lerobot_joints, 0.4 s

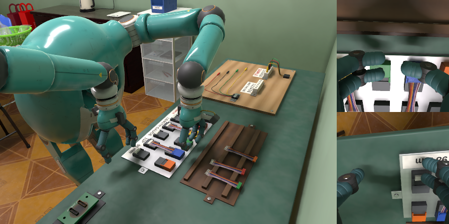R joints 134 61 -103 144 87 -68 18, 330 -118 40, 11 -4 -99, -2 100 -4, 76, tips 0 -47 146, 12 46 147, -12 46 146. L joints 123 45 -92 98 -81 75 -10, 492 31 30, 1 1 -100, 5 -100 -1, 18, tips 0 18 129, 12 -17 131, -12 -17 131. Torso joints 382. Base. Camera 804 -480 532, -52 67 -54, 81 59 -4
{"right_j1.pos": 133.9, "right_j2.pos": 60.9, "right_j3.pos": -103.3, "right_j4.pos": 143.9, "right_j5.pos": 86.9, "right_j6.pos": -68.5, "right_j7.pos": 18.3, "right_grip.pos": 60, "right_thumb_x.pos": 0.0, "right_thumb_y.pos": -47.2, "right_thumb_z.pos": 145.6, "right_index_x.pos": 11.5, "right_index_y.pos": 46.0, "right_index_z.pos": 146.7, "right_middle_x.pos": -11.5, "right_middle_y.pos": 46.1, "right_middle_z.pos": 146.4, "left_j1.pos": 122.6, "left_j2.pos": 44.8, "left_j3.pos": -92.5, "left_j4.pos": 97.9, "left_j5.pos": -80.9, "left_j6.pos": 75.3, "left_j7.pos": -9.8, "left_grip.pos": 14, "left_thumb_x.pos": 0.0, "left_thumb_y.pos": 18.1, "left_thumb_z.pos": 129.5, "left_index_x.pos": 11.5, "left_index_y.pos": -17.0, "left_index_z.pos": 130.7, "left_middle_x.pos": -11.5, "left_middle_y.pos": -17.2, "left_middle_z.pos": 131.0, "t1.pos": 381.8, "forward.pos": 0.0, "left.pos": 0.0, "turn_left.pos": 0.0}

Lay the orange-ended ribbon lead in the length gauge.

{"right_j1.pos": 133.9, "right_j2.pos": 60.8, "right_j3.pos": -103.3, "right_j4.pos": 143.9, "right_j5.pos": 87.0, "right_j6.pos": -68.6, "right_j7.pos": 18.3, "right_grip.pos": 61, "right_thumb_x.pos": 0.0, "right_thumb_y.pos": -47.2, "right_thumb_z.pos": 145.6, "right_index_x.pos": 11.5, "right_index_y.pos": 45.9, "right_index_z.pos": 146.8, "right_middle_x.pos": -11.5, "right_middle_y.pos": 46.9, "right_middle_z.pos": 146.5, "left_j1.pos": 119.6, "left_j2.pos": 45.1, "left_j3.pos": -91.8, "left_j4.pos": 79.9, "left_j5.pos": -78.8, "left_j6.pos": 77.5, "left_j7.pos": -30.3, "left_grip.pos": 14, "left_thumb_x.pos": 0.0, "left_thumb_y.pos": 17.7, "left_thumb_z.pos": 129.7, "left_index_x.pos": 11.5, "left_index_y.pos": -17.1, "left_index_z.pos": 130.6, "left_middle_x.pos": -11.5, "left_middle_y.pos": -17.3, "left_middle_z.pos": 130.9, "t1.pos": 381.6, "forward.pos": 0.0, "left.pos": 0.0, "turn_left.pos": 0.0}
